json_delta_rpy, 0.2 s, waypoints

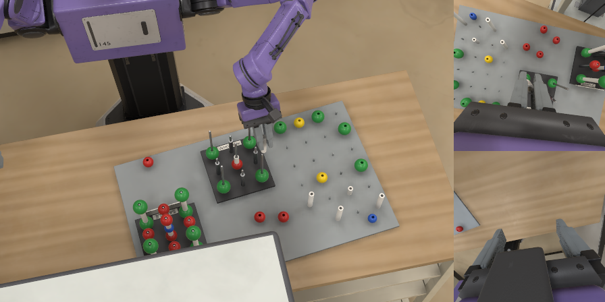R 528 -364 1089, 0 0 -100, 0 -100 0, 94. L 547 336 1047, 42 8 -90, 18 -98 0, 13. Base. Camera 1349 203 2542, -47 2 -88, 12 99 -4

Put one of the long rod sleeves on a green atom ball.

{"right": {"position": {"x": 0.2, "y": 0.6, "z": 0.2}}, "left": {"position": {"x": -2.9, "y": -4.5, "z": -3.0}, "rotation": {"roll": -0.2, "pitch": 0.1, "yaw": -0.5}, "grip": 0.07}, "base": {"forward": 0.1, "left": 0.0, "turn_left": 0.0}}
